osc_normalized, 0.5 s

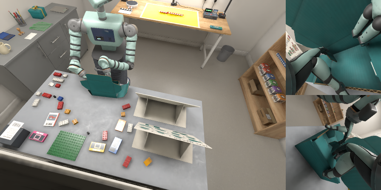R 499 -37 865, 37 16 -92, 4 98 19, 50, tips 12 6 104, 16 72 105, 2 66 104. L 469 90 858, 3 2 -100, -86 -50 -4, 81, tips 13 31 89, 18 -110 89, 4 -111 91. Base. Camera 1166 348 1741, -57 3 -82, -5 100 7

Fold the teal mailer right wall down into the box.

[-0.002, 0.011, 0.072, -0.041, -0.202, -0.040, -0.18, 0.002, -0.013, 0.000, -0.003, 0.024, 0.004, 0.000, -0.007, -0.002, -0.003, 0.004, 0.006, 0.012, -0.024, 0.002, -1.00, -0.007, 0.000, -0.002, 0.000, 0.000, 0.000, 0.000, 0.000, 0.000, 0.000, 0.000, 0.000]
